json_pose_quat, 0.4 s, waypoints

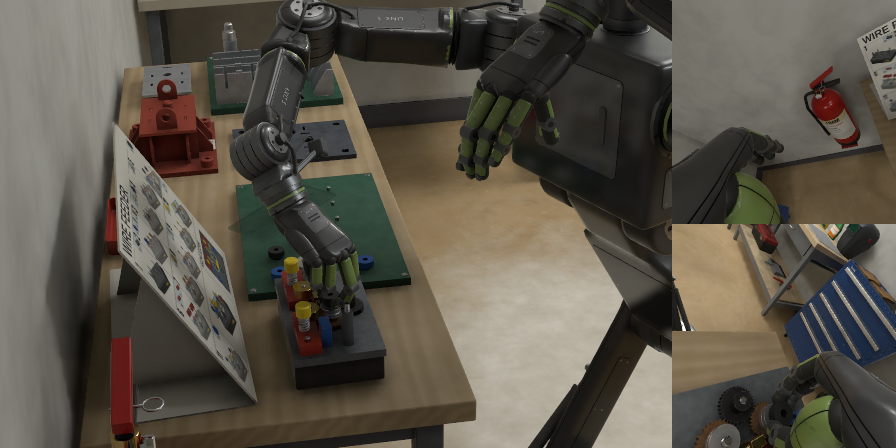R 465 -86 966, 2 0 -100, -33 95 -1, 16, tips 17 32 123, 23 62 125, 6 64 124, -10 41 64, -21 40 57. L 403 210 1279, 0 0 -100, -100 0 0, 96, tips 15 12 123, 21 -106 124, 4 -106 125, -13 -107 122, -28 -104 102. Base. Camera 1109 1028 1766, -45 -76 -47, -85 53 -4
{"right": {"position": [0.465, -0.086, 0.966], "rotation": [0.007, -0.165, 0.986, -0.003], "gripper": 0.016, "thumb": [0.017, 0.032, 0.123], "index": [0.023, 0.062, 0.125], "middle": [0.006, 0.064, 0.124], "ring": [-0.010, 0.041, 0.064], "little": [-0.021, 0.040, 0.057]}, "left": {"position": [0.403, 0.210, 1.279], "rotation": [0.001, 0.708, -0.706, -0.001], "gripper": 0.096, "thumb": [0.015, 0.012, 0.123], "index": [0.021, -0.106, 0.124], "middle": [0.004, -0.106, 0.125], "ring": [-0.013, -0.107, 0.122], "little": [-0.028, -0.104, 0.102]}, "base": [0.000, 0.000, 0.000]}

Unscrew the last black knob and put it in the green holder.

{"right": {"position": [0.468, -0.086, 0.967], "rotation": [0.004, -0.594, 0.805, -0.001], "gripper": 0.001, "thumb": [0.018, 0.059, 0.112], "index": [0.022, 0.048, 0.119], "middle": [0.005, 0.050, 0.118], "ring": [-0.010, 0.041, 0.059], "little": [-0.020, 0.041, 0.054]}, "left": {"position": [0.403, 0.211, 1.278]}}
